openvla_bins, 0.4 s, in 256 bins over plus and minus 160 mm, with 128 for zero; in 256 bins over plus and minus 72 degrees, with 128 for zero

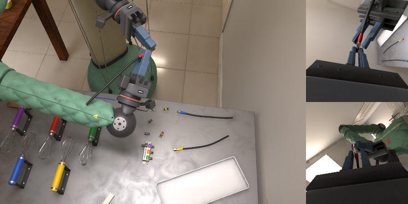R -23 -137 770, 33 -94 -2, -45 -17 87, 22. L -6 -163 777, 61 77 -19, -13 33 93, 10. Camera 1814, 0 -49 -87

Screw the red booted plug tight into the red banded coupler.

128 127 126 57 177 101 50 128 128 128 128 128 128 1
